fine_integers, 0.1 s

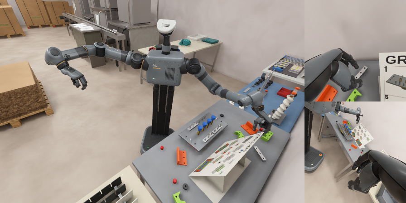R 447 -500 412, 1 1 -100, 17 98 1, 33, tips 17 22 124, 26 71 125, 6 71 124, -13 40 67. L 417 663 209, 27 -13 -95, -22 -97 7, 17, tips 17 -23 124, 26 -70 125, 6 -44 75, -13 -40 67. Base. Camera 1140 70 898, -78 -12 -61, -17 99 2
44671,-50039,41163,2737,31249,120,3256,1718,2240,12358,2576,7149,12455,560,7143,12418,-1312,4040,6680,41718,66260,20861,29916,-3253,4333,1747,1713,-2288,12382,2560,-6989,12492,560,-4381,7519,-1311,-4031,6656,0,0,0

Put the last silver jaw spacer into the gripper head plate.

44689,-50033,41156,2736,31255,119,3251,1709,2198,12360,2538,7189,12454,560,7154,12422,-1316,4040,6690,42335,69285,18264,30233,-784,4893,1750,1722,-2274,12384,2587,-7035,12538,560,-4382,7530,-1313,-4030,6666,-2,0,-1
